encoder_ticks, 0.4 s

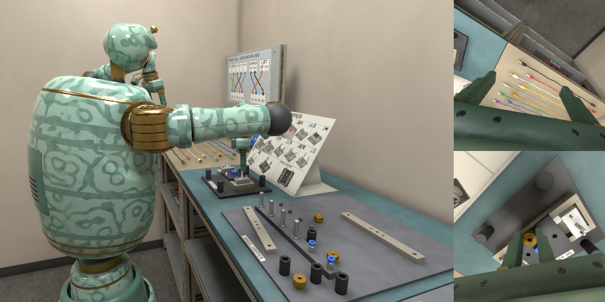R joints 105 29 -95 98 -121 105 82, 512 -112 67, 0 -1 -100, -73 -68 0, 22. L joints 156 69 -107 127 158 -123 101, 379 298 273, 21 0 -98, -1 100 0, 110. Torso joints 250. Base. Camera -214 -864 388, 63 74 -24, 76 -65 0
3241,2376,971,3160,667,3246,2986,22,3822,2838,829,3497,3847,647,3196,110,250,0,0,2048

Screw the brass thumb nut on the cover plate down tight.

3206,2377,1017,3164,624,3287,3327,0,3822,2840,829,3498,3847,646,3195,110,250,0,0,2048
